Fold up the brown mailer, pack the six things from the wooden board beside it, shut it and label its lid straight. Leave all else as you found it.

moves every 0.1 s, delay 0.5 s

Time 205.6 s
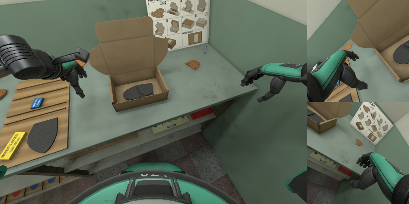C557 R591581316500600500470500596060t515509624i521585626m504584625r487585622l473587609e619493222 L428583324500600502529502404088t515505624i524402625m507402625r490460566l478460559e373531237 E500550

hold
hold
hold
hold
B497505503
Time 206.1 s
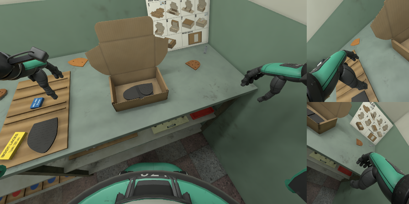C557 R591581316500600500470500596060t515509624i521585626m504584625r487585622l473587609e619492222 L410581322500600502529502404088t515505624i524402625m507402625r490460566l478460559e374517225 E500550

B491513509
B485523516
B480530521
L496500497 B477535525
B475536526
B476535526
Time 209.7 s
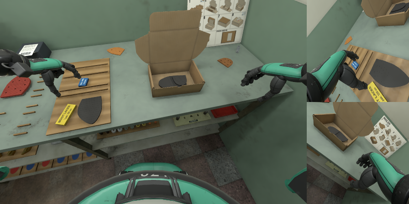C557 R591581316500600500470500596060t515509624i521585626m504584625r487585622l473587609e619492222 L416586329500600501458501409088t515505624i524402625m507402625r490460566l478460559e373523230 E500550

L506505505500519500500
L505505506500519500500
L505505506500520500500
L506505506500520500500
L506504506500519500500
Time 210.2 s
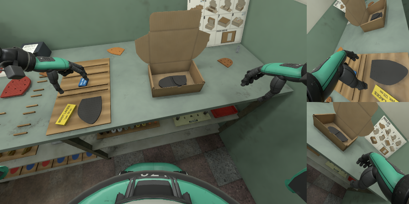C557 R591581316500600500470500596060t515509624i521585626m504584625r487585622l473587609e619492222 L419589332500600501430501429088t515505624i524402625m507402625r490460566l478460559e373532237 E500550

L505504506500519500500
L505505506500519501500
L505505505500518501500
L504503503500511500500
L502501501500504500500
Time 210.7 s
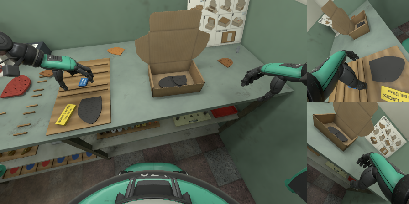C557 R591581316500600500470500596060t515509624i521585626m504584625r487585622l473587609e619492222 L422592335501600500409501457088t515505624i524402625m507402625r490460566l478460559e376543247 E500550

hold
hold
hold
hold
Lm499502500
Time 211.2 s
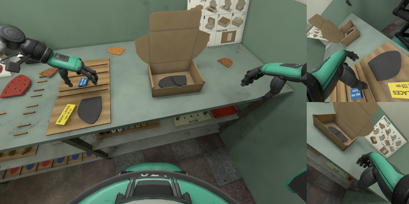C557 R591581316500600500470500596060t515509624i521585626m504584625r487585622l473587609e619492222 L424594337500600500402500480088t515505624i524402625m507402625r490460566l478460559e380549254 E500550

Lt500502500i498498500m499514498
Lt500504500i495495500m498536485
Lt500506499i493493499m499548463
Lt500505499i494495499m501535457
Lm501516472
hold
Lm500501493
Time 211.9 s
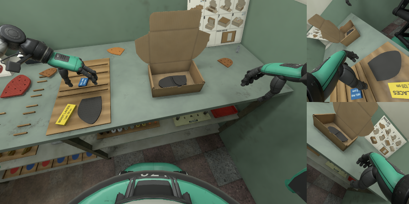C557 R591581316500600500470500596060t515509624i521585626m504584625r487585622l473587609e619492222 L424594337500600500402500480082t515507624i521399625m505420621r490460566l478460559e380549254 E500550

hold
hold
hold
hold
hold
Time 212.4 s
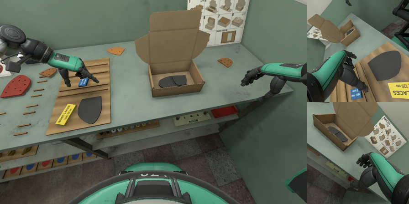C557 R591581316500600500470500596060t515509624i521585626m504584625r487585622l473587609e619492222 L424594337500600500402500480072t515512623i516394623m506456578r490460566l478460559e380549254 E500550

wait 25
L500505499t500496501i499511502
L500511499500501500500t500491501i499517502
L500514499t500489501i500516501
L501514499500501500500t500487500i500512500
L500513499t500488500i500511500
L500513499500501500500t500488500i500505500
L500514499t500490500i500505500
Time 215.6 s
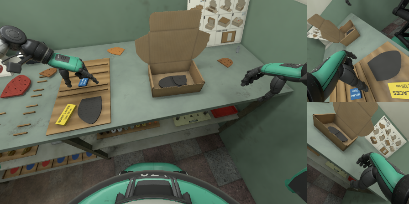C557 R591581316500600500470500596060t515509624i521585626m504584625r487585622l473587609e619492222 L424596336500600500402500480062t515507624i515405625m506456574r490460566l478460559e380550254 E500550

L501514499t500490500i501510499m500500499r500500499e500501500
L501513500t500501500i500502500m500501500r500499500
L500512500t500499500i500501500r500500501
L500513500i500496501m500500501r500500501
L500514500i500498500
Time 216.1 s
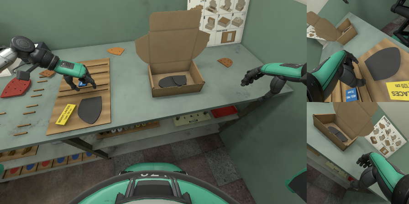C557 R591581316500600500470500596060t515509624i521585626m504584625r487585622l473587609e619492222 L424603336500600500402500482036t515489624i515420625m506456574r490460566l478460559e381552254 E500550

L500515500
L500516499
L500511500
hold
hold
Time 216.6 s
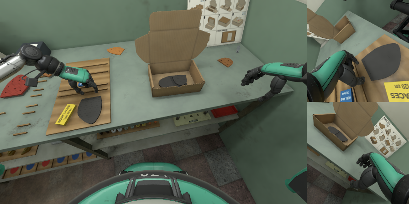C557 R591581316500600500470500596060t515509624i521585626m504584625r487585622l473587609e619492222 L425610336500600500402500482031t515485624i515422626m506457574r490460566l478460559e381553254 E500550

hold
L500503495
L501501490
L503501482i500499501
L505501476499499500500i500499501
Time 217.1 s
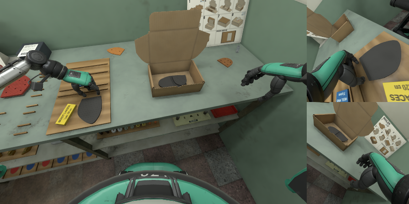C557 R591581316500600500470500596060t515509624i521585626m504584625r487585622l473587609e619492222 L425613336500600501402500482031t515486624i515422625m506456574r490460566l478460559e382555255 E500550

L505501473499498500500
L505501473
L505501474499499500500i501501500
L505501474499499500500
L505501473i501502500
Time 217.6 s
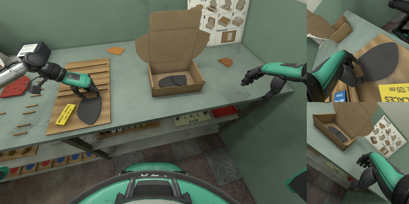C557 R591581316500600500470500596060t515509624i521585626m504584625r487585622l473587609e619492221 L426613330500600500402500481031t514485624i514421626m506456574r490460566l478460559e379551250 E500550

L504501475500499500500
L503501483t501500500
Li501501499
L500501498499500500500i501501499
L500501499
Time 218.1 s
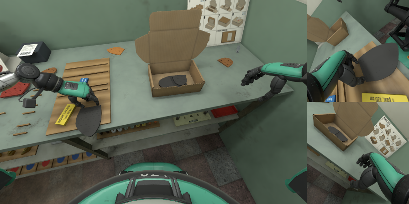C557 R591581316500600500470500596060t515509624i521585626m504584625r487585622l473587609e619492222 L428613318500600500402500479031t514485624i515421626m506456574r490460566l478460559e375542241 E500550

L500498498i500501500
L501485493501502500500
L502470485503503500500
L504468471505505501500i500499500
L507476458507506501500
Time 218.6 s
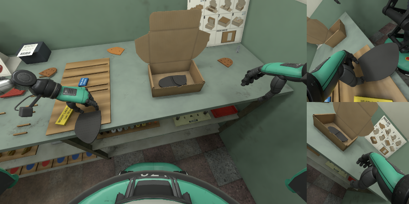C557 R591581316500600500470500596060t515509624i521585626m504584625r487585622l473587609e619492222 L429613314500600500403500478031t515485624i516422625m506456574r490460566l478460559e374539238 E500550

L509482451507507501500
L509483454507507500500
L505489471
L502496489
L500500499500501500500
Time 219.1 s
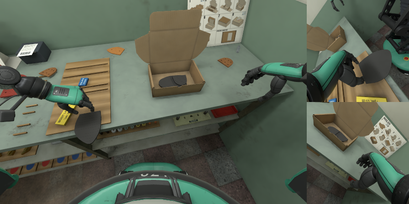C557 R591581316500600500470500596060t515509624i521585626m504584625r487585622l473587609e619492222 L431602303499600507401500484031t515485624i515422625m506456574r490460566l478460559e373521230 E500550

hold
L500500501500500500500
L500500500
Lt500506501i500492500m500499505r500500501
Lt499523499i501474496m499490521r499498514l501501507
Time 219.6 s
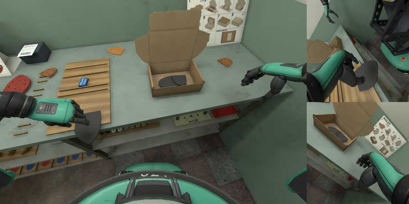C557 R591581316500600500470500596060t515509624i521585626m504584625r487585622l473587609e619492222 L433597290499599514400500491031t515485624i515421625m506456574r490460566l478460559e377507221 E500550

Lt499538492i504461489m498455539r497476541l499495529
Lt498539485i505464486m498423529r496435544l494461544
Lt499528484i504477488m499426508r498414519l489422522
Lt500515488i502487491l490425495
Lt502506494l496456480
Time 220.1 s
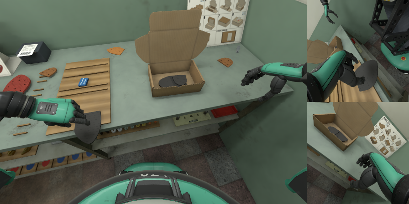C557 R591581316500600500470500596060t515509624i521585626m504584625r487585622l473587609e619492222 L433597291499599514400500491046t515493625i515411625m506455583r490460570l479461561e377507221 E500550

Lr501492495l501486488
Lt501496503i500503503m500503503r501501502l505502502
L500505500t500490508i500509508m500509508r500508508l505510509
L500511499t500488509i500512510m500512510r500511509l502511510
L500514499t500490507i500513509m500513509r500513509l500505504
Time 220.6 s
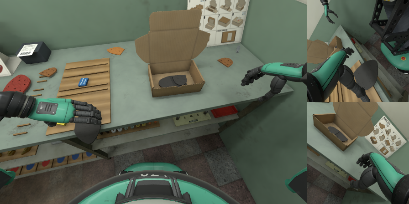C557 R591581316500600500470500596060t515509624i521585626m504584625r487585622l473587609e619492222 L433597291499599514400500491096t514536607i521371607m504370609r487372606l467380589e377507221 E500550

L499513499t500493504i500506504m500506504r500506504l499501501
L499513500t500496503i500505503m500505503r500505503
L500514500t500496502
L500514500t500498501i500505502m500504501l500499499
L500514500t500505497i501501501m500501500
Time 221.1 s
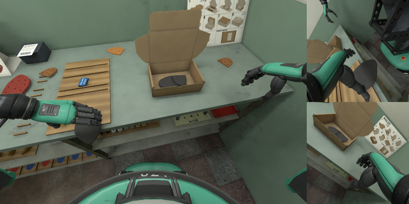C557 R591581316500600500470500596060t515509624i521585626m504584625r487585622l473587609e619492222 L433601290499599514400500491096t515525616i521382617m504382619r488382615l472391599e376509222 E500550

L500513500t500501500
L500513500t500490503i500504501m500502501
L500513499t500499500i500499500m500499500
L500513500t500499500i500501500m500501500
L500508500t500504499i500497499m500498500l499497497
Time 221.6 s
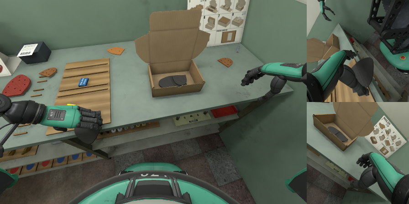C557 R591581316500600500470500596060t515509624i521585626m504584625r487585622l473587609e619492222 L433608290499599514400500491096t515520619i521389621m504388621r488387618l472391599e375513225 E500550

L500503500t500501500
hold
hold
hold
hold
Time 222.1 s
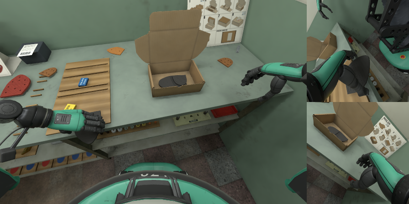C557 R591581316500600500470500596060t515509624i521585626m504584625r487585622l473587609e619492222 L433615290499599514400500491096t515518619i521389621m504388622r488387618l472392600e374517227 E500550

Lt500496503i500506503m500506503r500504503l500507505
hold
Lt500494503i500506503m500506503r500505503
Lt500492503i500504502m500506501r500506502l500504502
Li500503501m500506500r500506501l500505502
Lt500495501i500503501m500505500l500505502
Lt500502499m500499500r500505500l500505502
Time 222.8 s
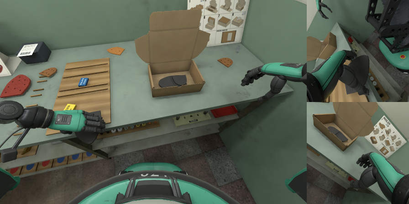C557 R591581316500600500470500596060t515509624i521585626m504584625r487585622l473587609e619492222 L433615290499599514400500491096t515517621i521392623m504391624r488389620l472398604e374517227 E500550

Li500505501r500505500l499506501
Li500507501r500501500l499505501
Li500506500r500499500l499502500
Lt500490502i500501500m500502500r500501500l499487495
Lt500481504i500502501m500504501
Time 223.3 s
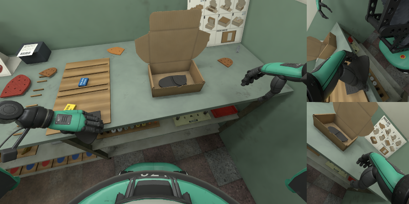C557 R591581316500600500470500596060t515509624i521585626m504584625r487585622l473587609e619492222 L433615290499599514400500491096t515511623i521396625m504396625r488397622l473409609e374517227 E500550

Lt500476504i500507502m500505501r500502500
L500498500i499512503m500505501r500504501
L500495500i499513503r500506501
L500492500m500506501
L500490500r500504501
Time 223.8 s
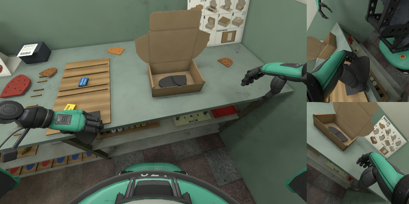C557 R591581316500600500470500596060t515509624i521585626m504584625r487585622l473587609e619492222 L433615290499599514400500491096t516509623i521399625m504396625r488398621l473409608e374517227 E500550

L501485502
L503477506
L506470514
L510465522
L509471521
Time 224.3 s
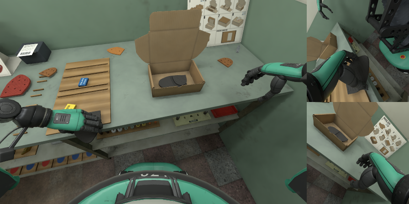C557 R591581316500600500470500596060t515509624i521585626m504584625r487585622l473587609e619492222 L433612290499599514400500491095t516508624i521399626m504396626r487402622l473406607e374515226 E500550

L504485512
L501496503
hold
hold
hold
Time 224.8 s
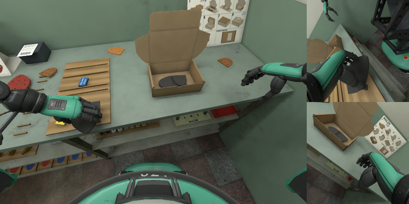C557 R591581316500600500470500596060t515509624i521585626m504584625r487585622l473587609e619492222 L436598298499599514400500491095t515507624i521399626m504396626r487402622l473406607e374515226 E500550

L514491515500493500500
L528483530500486501500
L535480538500482501500
L534482540501481501500
L534488540502480500500e511568539
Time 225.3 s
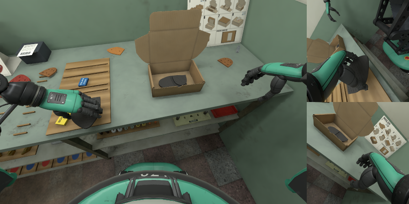C557 R591581316500600500470500596060t515509624i521585626m504584625r487585622l473587609e619492222 L436597299499599514400500491095t515507624i521399626m504396626r487402622l473406607e374515227 E500550

L534493540502480500500i500514502r501500500e520562544
L535497539501481501500e527553547
L535499539501481501500
L536499540502480501500
L536499539502480501500
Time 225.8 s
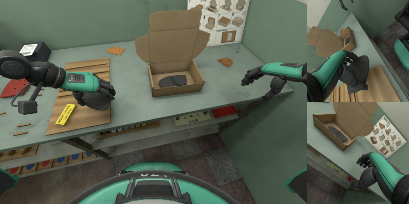C557 R591581316500600500470500596060t515509624i521585626m504584625r487585622l473587609e619492222 L452589316494599513407499462095t515508624i521399626m504396626r487403622l473405607e375541241 E500550

L537499536502481501500
L539499531501481500500
L544499524501481500500
L548499517502481501500
L550499513502481501500
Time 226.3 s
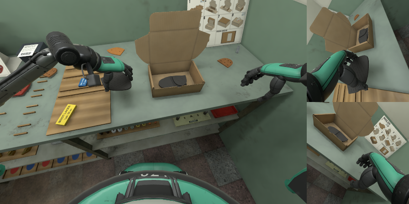C557 R591581316500600500470500596060t515509624i521585626m504584625r487585622l473587609e619492222 L469589336489599510426499433094t515508624i521400625m504397626r488402622l473405607e392563266 E500550

L550499512501481501500
L551499512501481501500
L551499512501481501500
L551499512502481501500e560488517
L551499513502481501500t501482503i499513502m500505500r499500500e561484513
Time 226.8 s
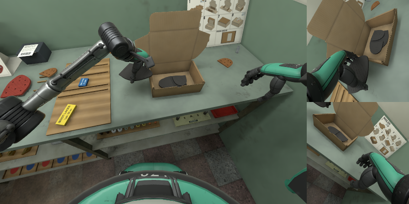C557 R591581316500600500470500596060t515509624i521585626m504584625r487585622l473587609e619492222 L491589348486599507453499412094t515508624i521400625m504397626r488402622l473405607e417569284 E500550

L550500513501482501500e560476510
L547504511501483501500e556468508
L534517509501487500500e538471506
L520534507501492500500e522482502
L507547505e509493501
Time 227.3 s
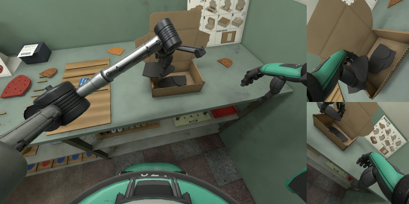C557 R591581316500600500470500596060t515509624i521585626m504584625r487585622l473587609e619492222 L517588354483599502485499401094t515508624i521400625m504397626r488402622l473405607e447565293 E500550

L502550502e503497500
L498540501e501499501
L499525500e501501500
L499511500
hold
